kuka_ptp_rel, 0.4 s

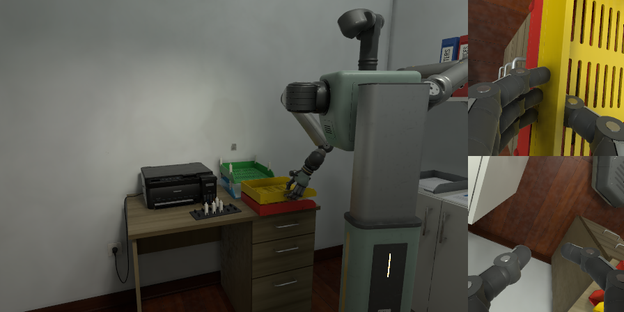R joints 144 64 -139 111 -84 19 -6, 457 -420 380, 1 -1 -100, -71 71 -1, 28, tips 0 -24 145, 23 102 129, 0 22 147, -23 102 129. L joints 93 -7 -142 105 -72 -9 43, 415 171 93, 19 52 -84, 89 27 36, 3, tips 0 11 145, 23 -5 145, 0 -10 147, -23 -14 145. Torso joints 816. Base. Camera -1007 584 582, 98 -9 -19, -9 -100 -1

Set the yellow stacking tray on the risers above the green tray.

R: PTP_REL {A1 -0.04, A2 -0.20, A3 -0.12, A4 -0.01, A5 0.21, A6 0.05, A7 0.14}
R: GRIP(27.4)
L: PTP_REL {A1 7.93, A2 1.98, A3 4.82, A4 13.05, A5 -3.36, A6 1.22, A7 4.06}
L: GRIP(0.0)
